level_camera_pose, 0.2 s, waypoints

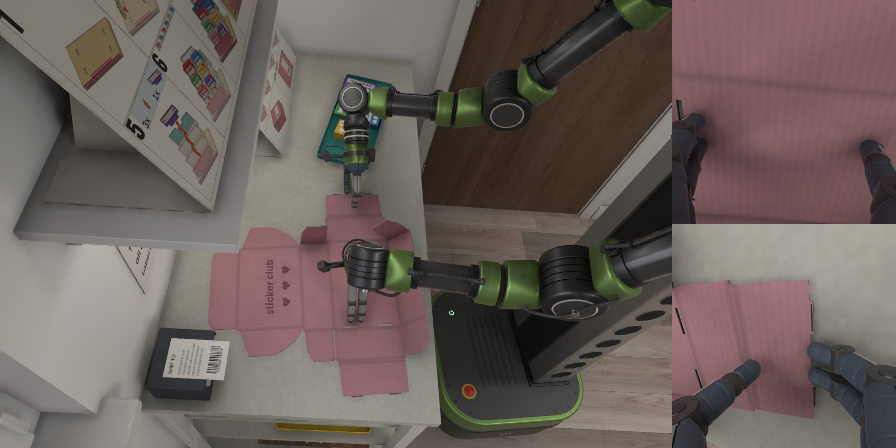R 110 999 753, 2 95 -31, -8 31 95, 39, tips 0 -29 145, 12 28 147, -12 28 146. L 104 1007 498, 0 100 -1, -8 1 100, 126, tips 0 75 146, 12 -74 147, -12 -74 147. Base. Camera 1823, 6 83 55, 100 -7 0
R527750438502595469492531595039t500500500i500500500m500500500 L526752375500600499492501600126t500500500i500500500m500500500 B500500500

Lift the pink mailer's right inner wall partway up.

R527750437 L527756374500600497492503600117t500493503i500505502m500508502
